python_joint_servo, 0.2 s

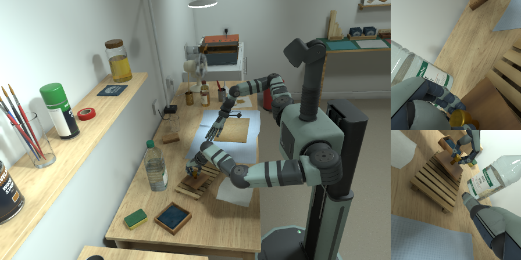R joints 80 105 93 113 49 -16 -112, 357 -434 903, 0 1 -100, 82 57 0, 22, tips 46 87 62, 22 117 85, 4 127 88, -15 122 82. L joints 76 -9 100 61 57 35 -72, 528 -176 873, -1 0 -100, -82 58 0, 20, tips 13 -23 104, 17 -54 105, 3 -56 105, -10 -50 102. Torso joints 728. Base. Camera 524 939 1858, -2 -84 -54, -99 9 -10
right.servo_j([1.395, 1.838, 1.617, 1.975, 0.849, -0.274, -1.957])
right.gripper.move(0.022)
right.move_thumb(0.046, 0.087, 0.062)
right.move_index(0.022, 0.117, 0.085)
right.move_middle(0.004, 0.127, 0.088)
right.move_ring(-0.015, 0.122, 0.082)
left.servo_j([1.333, -0.163, 1.753, 1.068, 0.999, 0.602, -1.262])
left.gripper.move(0.020)
left.move_thumb(0.013, -0.023, 0.104)
left.move_index(0.017, -0.054, 0.105)
left.move_middle(0.003, -0.056, 0.105)
left.move_ring(-0.010, -0.050, 0.102)
torso.move(0.728)
base.move(0.000, 0.000, 0.000)

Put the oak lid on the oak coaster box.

right.servo_j([1.395, 1.839, 1.617, 1.974, 0.849, -0.275, -1.957])
right.gripper.move(0.023)
right.move_thumb(0.047, 0.087, 0.062)
right.move_index(0.022, 0.120, 0.081)
right.move_middle(0.004, 0.129, 0.085)
right.move_ring(-0.015, 0.121, 0.082)
left.servo_j([1.346, -0.086, 1.749, 1.093, 0.995, 0.564, -1.277])
left.gripper.move(0.004)
left.move_thumb(0.015, -0.042, 0.098)
left.move_index(0.017, -0.043, 0.101)
left.move_middle(0.004, -0.049, 0.103)
left.move_ring(-0.010, -0.051, 0.102)
